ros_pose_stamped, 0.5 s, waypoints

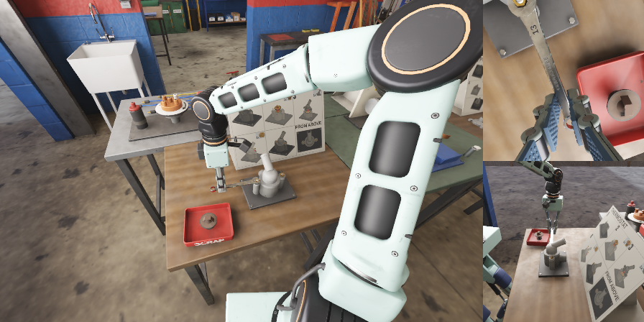R 396 191 958, -3 -2 -100, -99 -12 4, 14. Base. Camera -2 133 1459, 71 -1 -71, -2 -100 0
pose: {position: {x: 0.3955, y: 0.1909, z: 0.9577}, orientation: {x: 0.749, y: -0.662, z: -0.006, w: 0.019}}
gripper: {position: 0.0140}
base: {forward: 0.0000, left: 0.0000, turn_left: 0.000}

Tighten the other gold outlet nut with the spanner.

pose: {position: {x: 0.3929, y: 0.1904, z: 0.9586}, orientation: {x: 0.779, y: -0.627, z: 0.004, w: 0.000}}
gripper: {position: 0.0000}
base: {forward: 0.0005, left: 0.0001, turn_left: 0.000}
